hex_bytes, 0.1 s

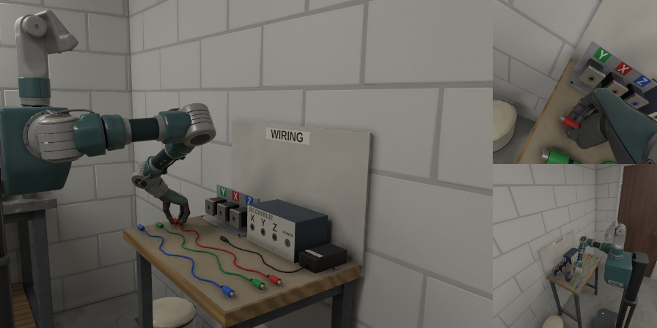R -249 438 1394, 0 99 15, 87 -7 49, 11, tips 16 33 124, 21 60 126, 4 59 125, -13 55 122, -28 55 110. Base. Camera 459, 0 16 99, 100 -1 0

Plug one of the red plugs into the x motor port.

7F780779C7ED7F788DFFF800800800800800800800800800800800800800800800800800800
